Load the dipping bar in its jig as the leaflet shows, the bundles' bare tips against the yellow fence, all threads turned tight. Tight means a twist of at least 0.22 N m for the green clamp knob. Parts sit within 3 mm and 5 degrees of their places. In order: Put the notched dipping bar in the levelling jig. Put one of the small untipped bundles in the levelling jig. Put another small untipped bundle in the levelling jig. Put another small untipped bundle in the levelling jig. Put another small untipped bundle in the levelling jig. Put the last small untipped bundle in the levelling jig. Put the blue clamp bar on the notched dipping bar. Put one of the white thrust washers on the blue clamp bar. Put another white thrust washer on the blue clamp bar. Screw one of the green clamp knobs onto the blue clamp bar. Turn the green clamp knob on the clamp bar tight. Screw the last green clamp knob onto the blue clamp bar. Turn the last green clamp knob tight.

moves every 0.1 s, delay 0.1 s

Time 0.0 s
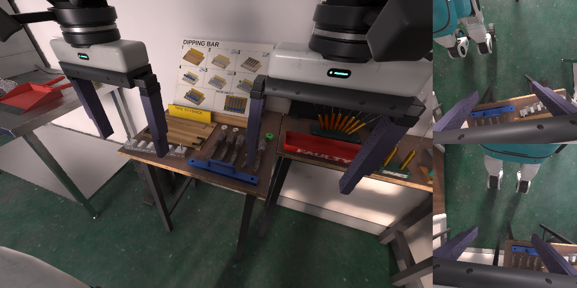C540 R529555298500600500408500540128e590500256 L458556318500600500408500540128e390494286 E524540

hold
B500500504
B500500515
B500500531
R499500500 L499500500 B500500545
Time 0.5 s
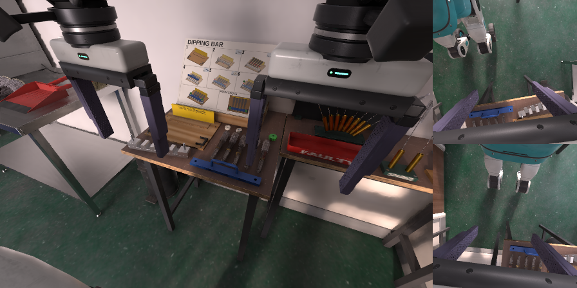C540 R529555298500600500408500540128e590500254 L458556318500600500408500540128e391494287 E524540

B500500556
R499500500 L499500500 B500500565
B500500570
L499500499 B500500571
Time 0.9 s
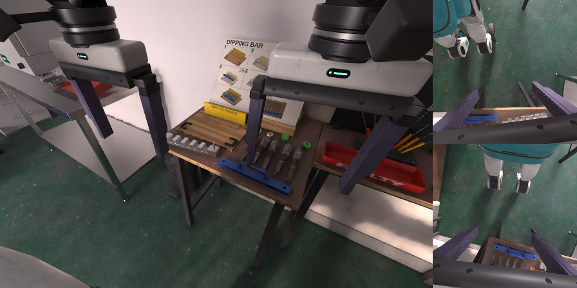C540 R529555298500600500408500540128e591500253 L458556318500600500408500540128e392494288 E524540

B500500569
R500500500 L500500500 B500500564
B500500555
B500500543
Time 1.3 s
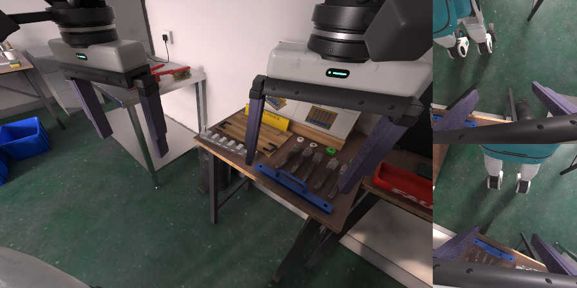C540 R529555298500600500408500540128e590500254 L458556318500600500408500540128e392494288 E524540

B500500529
R501500500 L501500500 B500500514
L502500500 B505500503
B515500499
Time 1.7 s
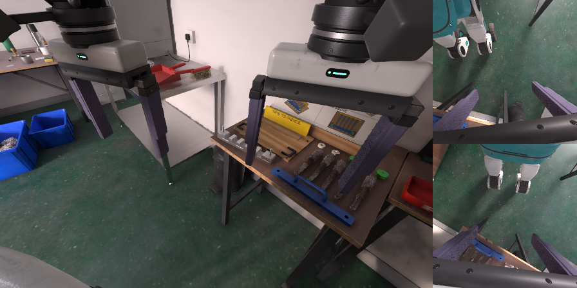C540 R529555298500600500408500540128e589500256 L458557318500600500408500540128e390494286 E524540

B529500499
R501501502 B542500500
B552500500
B558500499
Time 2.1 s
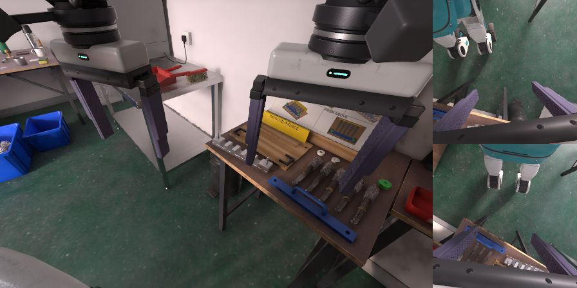C540 R529555298500600500408500540128e588500253 L458556318500600500408500540128e389494283 E524540

B561500499
B560500500
B556500500
B549500499
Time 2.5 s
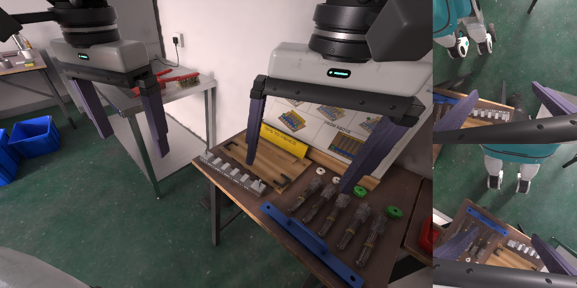C540 R529555298500600500408500540128e588500252 L458557318500600500408500540128e389494283 E524540

B540500499
B528500500
B514500500
B503500496
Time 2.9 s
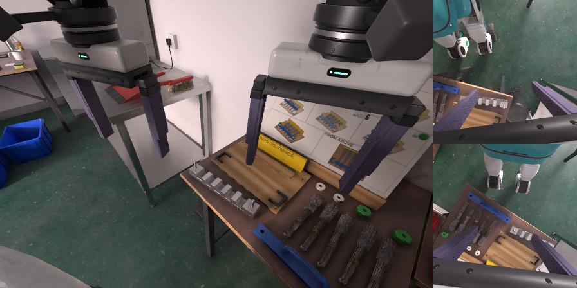C540 R529555298500600500408500540128e589500254 L458557317500600500408500540128e390494284 E524540

B498500486
B499500473
R501500500 L501500501 B500500460
B501500448
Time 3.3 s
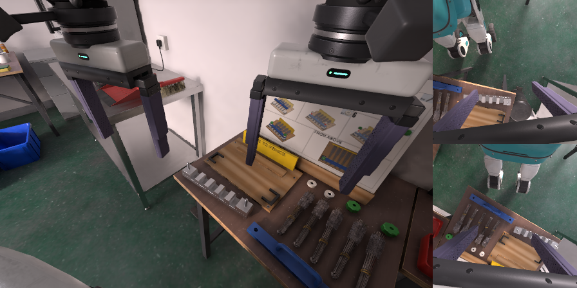C540 R529555298500600500408500540128e589500257 L458556318500600500408500540128e389494284 E524540

R501500499 L501500500 B501500439
B500500432
B500500427
B500500426
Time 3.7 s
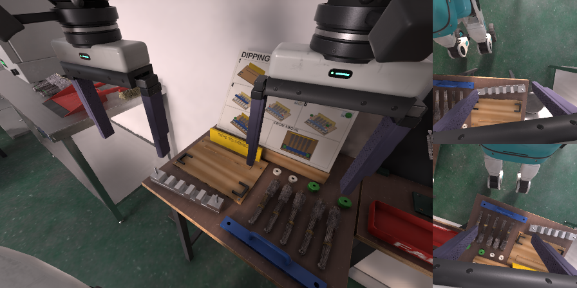C540 R529555298500600500408500540128e589500258 L459557318500600500408500540128e389494283 E524540

B500500427
B500500431
B500500437
B500500446
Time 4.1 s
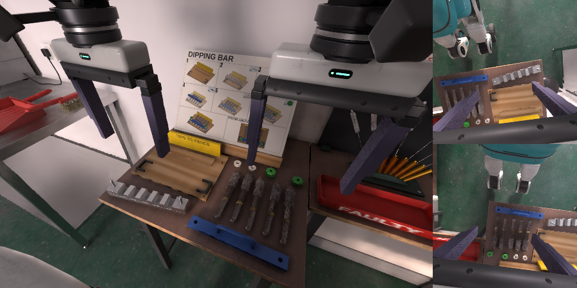C540 R529555298500600500408500540128e589500258 L459556318500600500408500540128e389494283 E524540

B500500456
B500500468
L499500500 B500500482
hold
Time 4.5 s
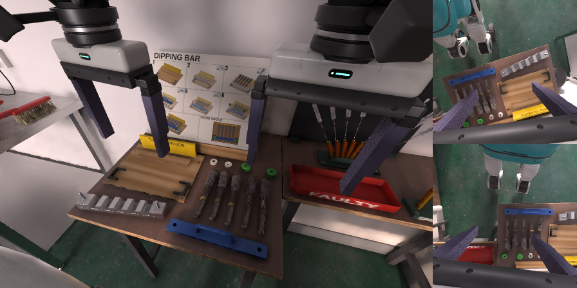C540 R529555298500600500408500540128e589501256 L459556318500600500408500540128e390494285 E524540

R499500501
hold
hold
hold
E505504
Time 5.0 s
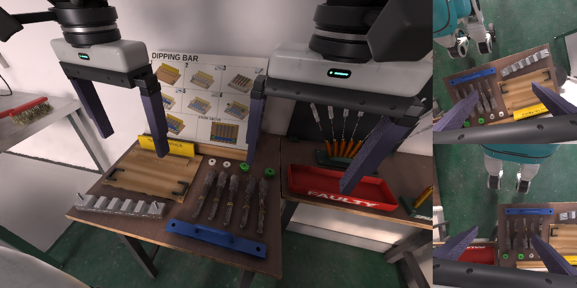C540 R529555298500600500408500540128e590500256 L458556318500600500408500540128e391494286 E524540

E524520
E546539
E558549
E547541
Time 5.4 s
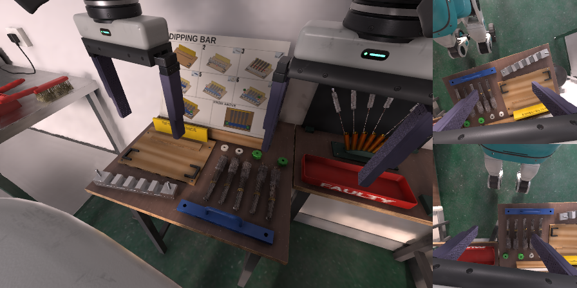C545 R537553295500600500414500550128e592498246 L469554323500600500414500550128e398492299 E531545

hold
hold
hold
hold
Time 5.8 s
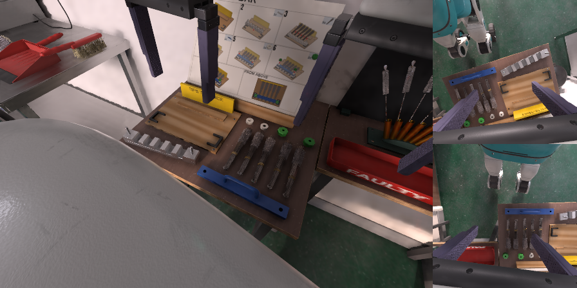C552 R545551291500600500421500561128e593496235 L481552327500600500421500561128e408490312 E538552

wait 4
L498500501500498500500
L495500503501496500500
L492500505501494500500e494501496
L490500506501492500500e493500494
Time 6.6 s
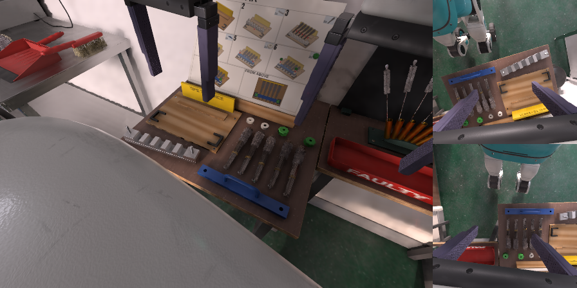C552 R545551291500600500421500561128e593496235 L480552328500600501419500559128e407490312 E538552

L488500508502490500500e491501493
L485501509502488500500e489503492
L482501509502486500500e487504491
L480502509502484500500e486505490
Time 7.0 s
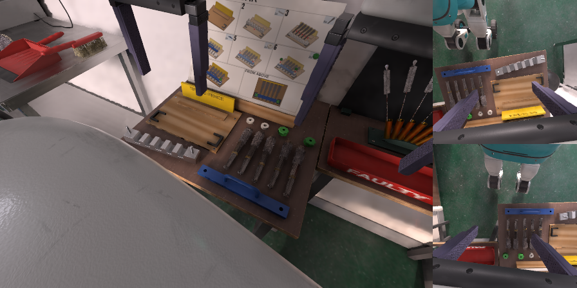C552 R545551291500600500421500561128e593496235 L475552331500600503411499546128e403491309 E538552

L478503510502482500500e485507490
L477505510501481499500e484508489
L476506508501480499500e483510488
L476507507501479499500e483512488
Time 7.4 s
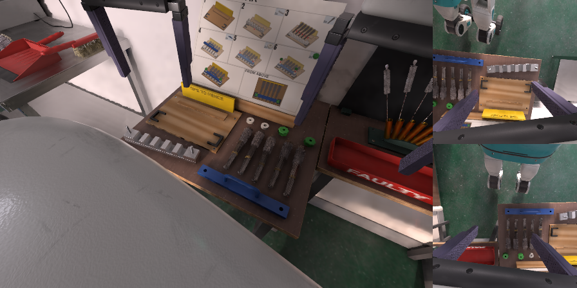C552 R545551291500600500421500561128e593496235 L466554335500600505402499521128e396495305 E538552

L477509506500479498500e483514489
L477511505499479498500
L479514503499478498500
L482516502498478498500e486519493
